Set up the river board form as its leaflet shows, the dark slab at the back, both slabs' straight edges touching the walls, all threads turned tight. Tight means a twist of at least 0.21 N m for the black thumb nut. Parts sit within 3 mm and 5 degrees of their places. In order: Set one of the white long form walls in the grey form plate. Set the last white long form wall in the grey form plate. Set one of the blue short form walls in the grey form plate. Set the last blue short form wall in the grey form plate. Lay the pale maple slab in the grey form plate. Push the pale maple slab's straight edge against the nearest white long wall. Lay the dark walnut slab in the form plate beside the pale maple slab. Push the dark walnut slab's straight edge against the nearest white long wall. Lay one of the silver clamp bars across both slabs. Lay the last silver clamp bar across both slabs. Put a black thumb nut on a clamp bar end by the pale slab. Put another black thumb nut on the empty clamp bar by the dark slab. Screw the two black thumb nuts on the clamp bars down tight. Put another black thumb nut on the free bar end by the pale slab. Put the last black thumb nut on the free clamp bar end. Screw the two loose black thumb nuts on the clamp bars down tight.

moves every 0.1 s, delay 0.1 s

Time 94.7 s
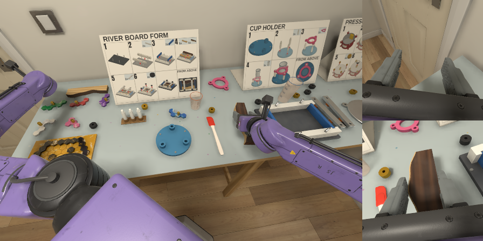C551 R559619348503555583600500497051e610575238 L328611381418542540549513586069e377576275 E534552

L532506517501474489500
L533506517501475489500
L534507517502475489500
L536507518503475490500
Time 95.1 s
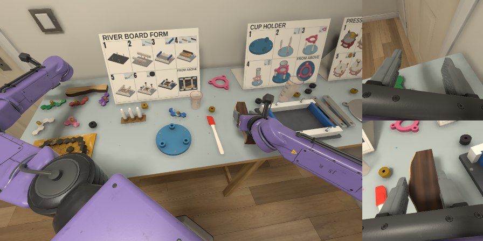C552 R559618348503555583600500497051e610575238 L337612386416551518526508596069e381574291 E534552

L537508520504474490500
L540510522504475490500
L541513523505476491500
L536518520504480493500
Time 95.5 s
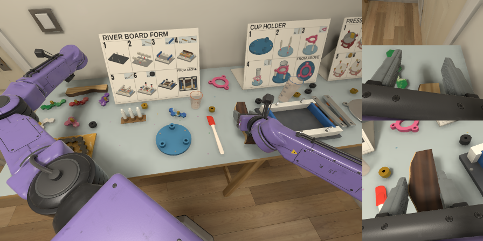C552 R559618348503555583600500497051e610575238 L348614392420560499501503600069e390574307 E534552

L529522516503485495500
L518524509502491497500
L509523505
L503517501
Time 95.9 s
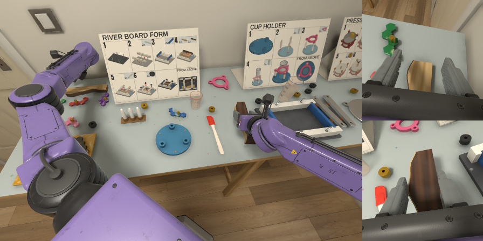C552 R559618348503555583600500497051e610574238 L355620397424564489486500599069e401575319 E534552

hold
hold
hold
hold
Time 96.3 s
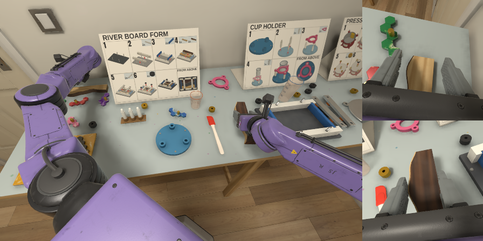C552 R559618348503555583600500497051e610575238 L356624397424564488484500599069e403576321 E534552

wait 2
L501505500
L501510500
L501515500500500499500
L501517500
L501516500
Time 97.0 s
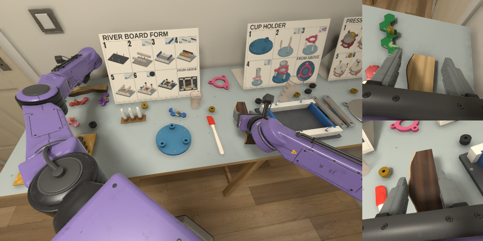C552 R559618348503555583600500497051e610575238 L357626397424564488484500599069e403577321 E534552

L501514500500500500500
hold
L500505500
hold
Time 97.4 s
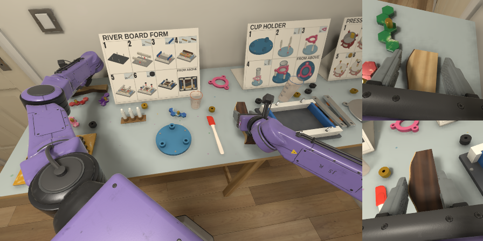C552 R559618348503555583600500497051e610575238 L357631397425565488484500599069e404578322 E534552

L500501500500500500460
L500500500500500500460
L500500500500500500460
L500500500500500500490
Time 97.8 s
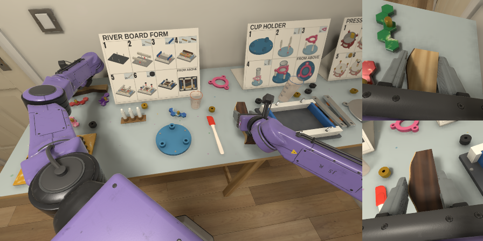C552 R559618348503555583600500497051e610575238 L357631397425565488484500599051e404578322 E534552

L500499499500500500490
L500493498500500500490
L500486497
L501478494
L501473492
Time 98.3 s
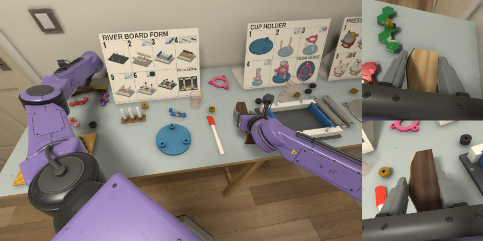C552 R559618348503555583600500497051e610575238 L357630397425565488484500599051e404578321 E534552

L502470490
L502471489
L501478491
hold
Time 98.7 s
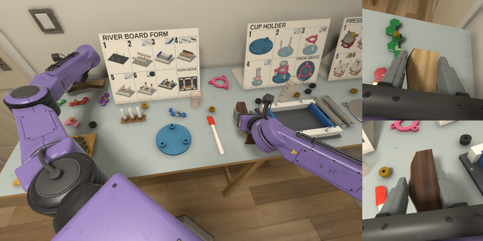C552 R559618348503555583600500497051e610575238 L357621394425565488485500599051e399575318 E534552

hold
hold
hold
hold
hold
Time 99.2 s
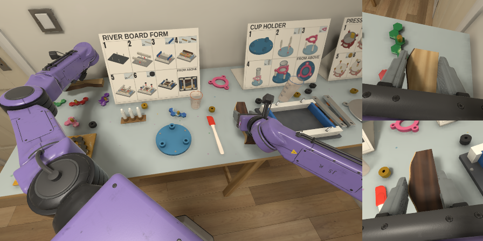C552 R559618348503555583600500497051e610575238 L357619393425564488484500599051e398575317 E534552

hold
L500499499
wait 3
R499491497500498500500 L500489499
R499482494500495500500 L500479500
R497475488500488500500 L500465500
R495473481500482500500 L501454499
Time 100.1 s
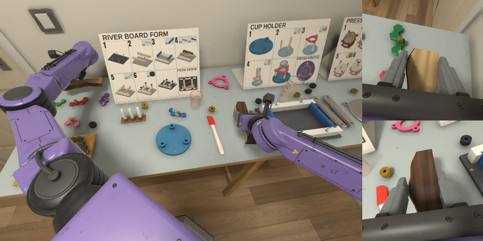C552 R559617347501555583600500498051e611574237 L357617393425564488484500599051e397574316 E534552

R493475477500477500500 L504442499500505500500
R492477476500474500500 L508435499500510500500
R492479476500473500500 L516435499500517500500
R492480476500473501500 L525440497500521500500
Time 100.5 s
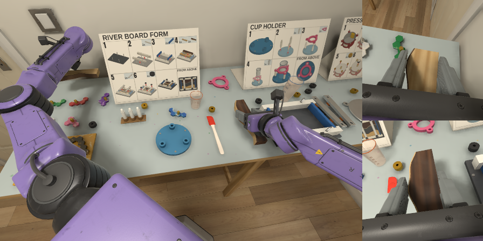C552 R557609342485556582598500518051e615569230 L358602393425565491488500599051e396572315 E534552

R493481476501473501500 L534451495500524500500e483500477
R493482477501473501500 L542462494500526501500e482502478
R494482476501473501500 L546473493500527501500e484503478
R494482476501473500500 L548481493500527500500e484505478
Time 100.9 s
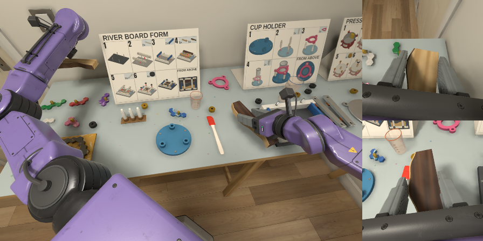C552 R555605335464556575590500544051e618566222 L366587393424565508511500599051e391573309 E534552

R494481474500473501500 L548486493500527500500e486505480
R493480472500472501500 L547489493500527500500
R492478469500472501500 L546490493500527500500
R493477468501474501500 L546490493500527500500
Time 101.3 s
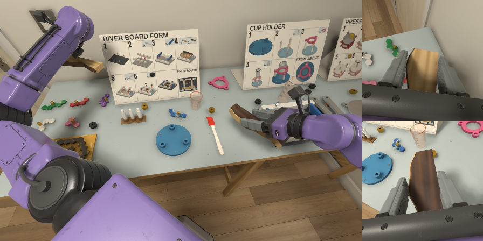C552 R553600327445556562575500566051e620568218 L380582391429564529538500593051e387575302 E534552

R494482474501480501500 L545491493499527499500
L545491493499527500500
L544492494499527500500
L544492494500527500500
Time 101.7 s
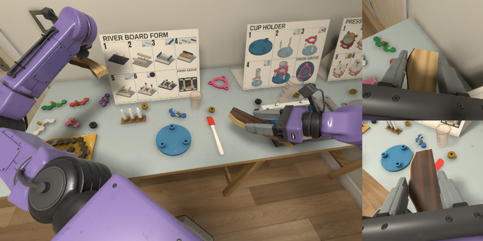C551 R552594320432555549558500581051e621570215 L393579389440564547561500579051e385576298 E534552

R500499499 L543492494500528499500
L543491493500528499500
L542491493500528499500
L543491493500527500500
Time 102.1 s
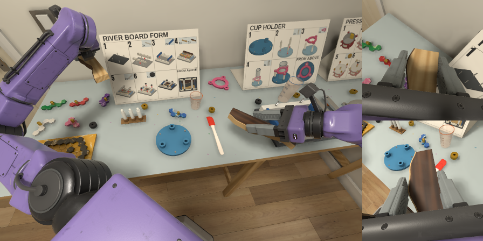C552 R551594319431555547557500582051e621570215 L406577387455564562581500559051e383579295 E534552

L542492493500527500500
L543492492500527500500
L543492492500527500500
L542491491500527499500
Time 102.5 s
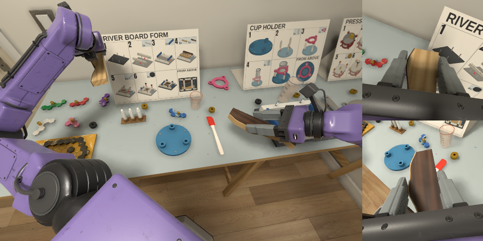C552 R551594319431555547557500582051e621570215 L417574385471564571593500538051e383581293 E534552

L543491491500527499500
L543491491500528499500
L543491490500528500500e500501500
L543491490500528500500
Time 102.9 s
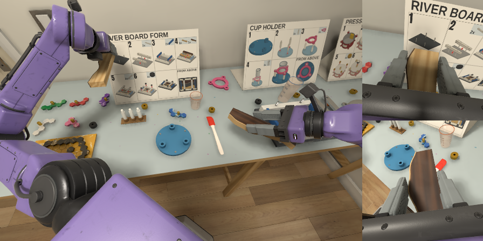C552 R551594319431555547557500582051e621570215 L431572382494564576600500508051e383583293 E534552

L544491489500527500500
L545490489500527500500
L545490488500527500500
L546490488500528500500
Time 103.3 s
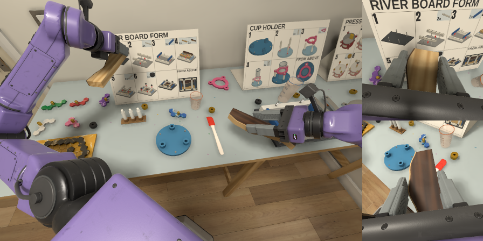C551 R551594319431555547557500582051e621570215 L444569379515564575598500480051e384583295 E534552

L547490487500528499500
L548490486499528499500
L548490486500527499500
L550490485500527500500
